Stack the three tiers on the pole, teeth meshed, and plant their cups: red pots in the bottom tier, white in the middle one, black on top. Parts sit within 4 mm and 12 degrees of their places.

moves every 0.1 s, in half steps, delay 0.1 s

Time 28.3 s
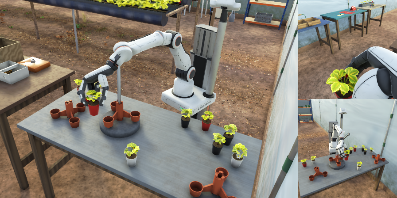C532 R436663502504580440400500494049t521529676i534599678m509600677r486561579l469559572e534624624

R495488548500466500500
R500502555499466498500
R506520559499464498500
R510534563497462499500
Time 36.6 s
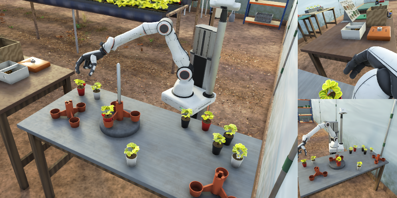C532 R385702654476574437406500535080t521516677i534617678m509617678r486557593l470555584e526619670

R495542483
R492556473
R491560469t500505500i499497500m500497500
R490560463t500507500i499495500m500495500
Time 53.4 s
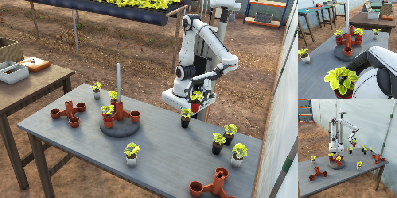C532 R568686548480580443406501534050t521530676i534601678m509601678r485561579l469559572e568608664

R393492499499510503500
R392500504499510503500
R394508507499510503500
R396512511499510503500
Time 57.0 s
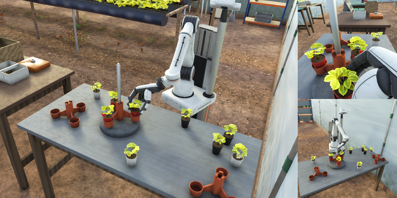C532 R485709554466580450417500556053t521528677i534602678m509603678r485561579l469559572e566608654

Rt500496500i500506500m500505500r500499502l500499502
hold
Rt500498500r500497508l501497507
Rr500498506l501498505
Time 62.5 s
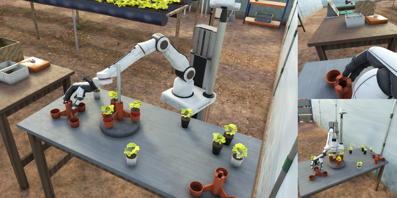C532 R381717570453577457432500574057t522527677i534605678m509605678r486557594l470555585e517633629

R501496502t500506499i500496499m500496499r500500499l500501499
Rt500499500i500500501m500501500r500500501l500500501
Rm500501500
Rr500500501
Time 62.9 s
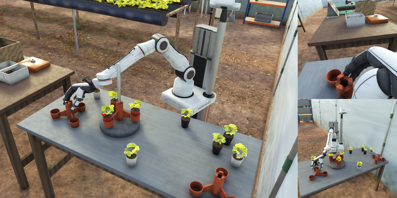C532 R381717570453577457432500574050t522531676i534603678m509603677r486557593l469556584e516633628

Rt500499501
Rl501500500
Ri500500499
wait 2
Rt500506499i500496500m500496500
hold
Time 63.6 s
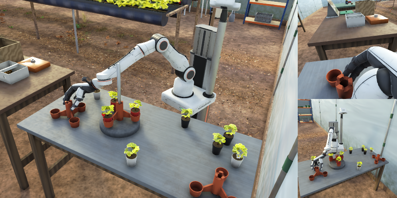C532 R381717570453577457432500574054t522529677i534604678m509604678r486557594l470556585e516633628

Rt500505500m500496500
Rt500503500i500496500m500496500
R501496502t500498500i500496500m500496500
Ri500496500m500496500
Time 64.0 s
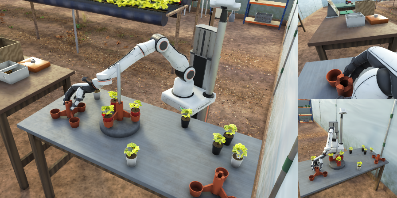C532 R381717570453577457432500574043t522534677i534598678m509599678r486557594l470556585e516633628

Ri500496500m500496500
Ri500496500m500496500
R503498501i500496500m500496500
Ri500496500m500501500
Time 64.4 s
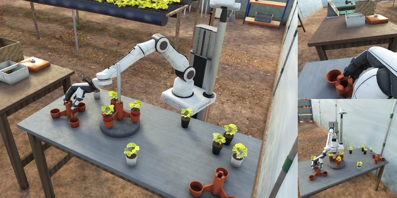C532 R380717570453577457432500574040t521532676i534593678m509594678r486557594l470556585e516633628

Ri500496500m500501500
Rt500501500i499500500m500499500
Rt500507499i499498499m500496499r500500498l500500499
Rt500509499i499497499m500495499r500500496l501500496
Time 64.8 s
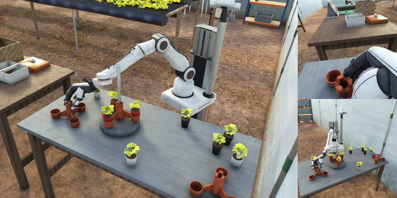C532 R381717570453577457432500574040t521532676i534591678m509593678r486557594l470556585e516633628

Rr500500496
Rt501509499i500496499m500496499r500500496l501501496
Rt501510498i500495498m500495498r500500496l501501496
Rt501511498i499494498m500494498r500501496
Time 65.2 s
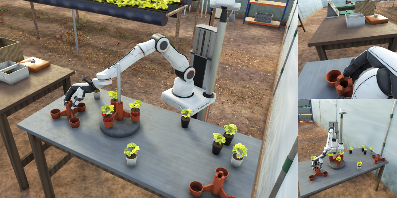C532 R381717570453577457432500574036t521534676i534591678m509593678r486557589l470556580e516633628

Rt501513498i499492499m499492498r500501496l500501497
R501486502t501514498i499492499r500501496l500501497
R501466502t501514497r500501496l500501497
R504436500t501516497m500492497r500501496l500501497
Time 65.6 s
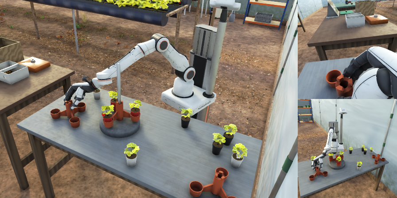C532 R380714570453577457432500574036t521534677i534590678m508592678r486558583l470558575e517632629

R513412501t502518496i499492498m500491497l500501497
R524398500t502519495i499491497m500491496r499502498
R535394500500498500500t502519496l500501499
R546396500m500490496r499502499
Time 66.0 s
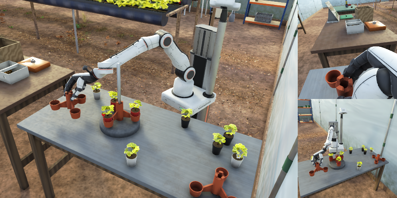C532 R384697570453577457432500574035t521535676i534590678m509592678r486560580l469559572e522627631

R552398499
R557402497
R559404496
R561408495
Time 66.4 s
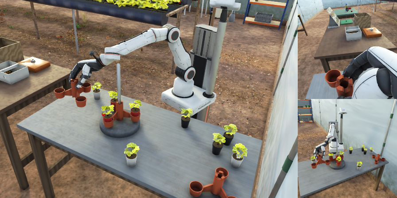C532 R397673570453577457432500573035t521535677i534590678m509592678r486561580l469560572e535618637

R562406492
R564406491500500500500
R563408490500502500500
R567408488t503519496
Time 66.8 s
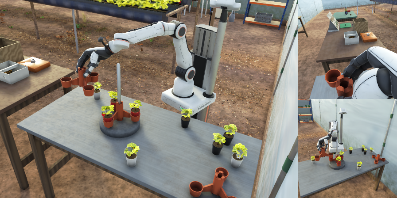C532 R409656568452576457432500574035t520534677i534590678m509592678r486561580l469560572e543614641

R566410486499502498500
R566412486500504500500
R567412484500504500500
R571414482500504500500
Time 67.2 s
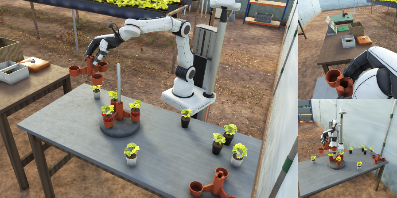C532 R424636565451576458435500576035t521534677i534590678m509592678r486561580l469560572e549612643

R573416481500506500500
R576420479500506500500
R581422475500506500500
R584434476500506500500
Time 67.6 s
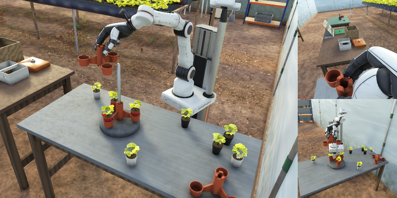C532 R440619561449576460438500579035t521534677i534590678m509592678r486561580l469560572e553611641

R588450476499506498500
R580468482499504498500t504519496
R559490489502502499500
R535500495502502499500
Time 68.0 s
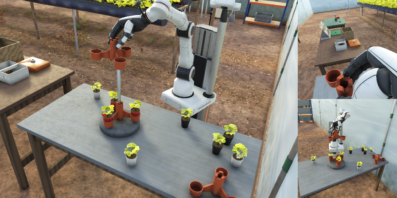C532 R458610557448576462441500581035t522534677i534590678m509591678r486561580l469560572e556612638

R514502498
hold
hold
hold
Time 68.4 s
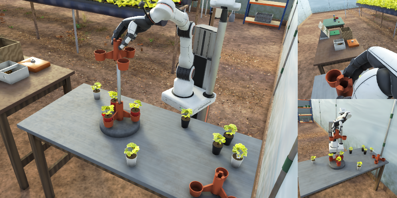C532 R461610556448577463442500581035t522534677i534590678m509591678r486561580l469560572e557612638

hold
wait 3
R501510506
R501524508501500497500
R501530508
